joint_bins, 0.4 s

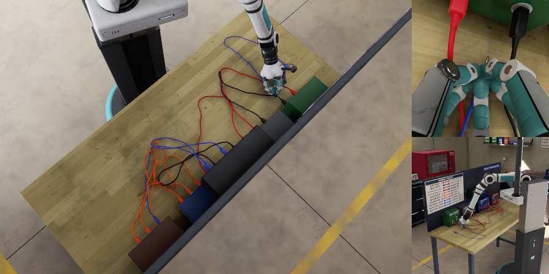R joints -68 80 75 98 -34 66, 421 538 20, 61 6 -79, -16 -97 -19, 1, tips 0 -11 146, 11 -4 146, 8 10 147, 0 2 140, -11 -4 147. Torso joints 932. Base. Camera 894 -44 1351, -27 15 -95, 37 93 4

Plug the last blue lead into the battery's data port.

128 126 130 128 128 128 23 128 116 131 141 124 132 136 140 133 120 138 131 114 123 133 128 128 128 128
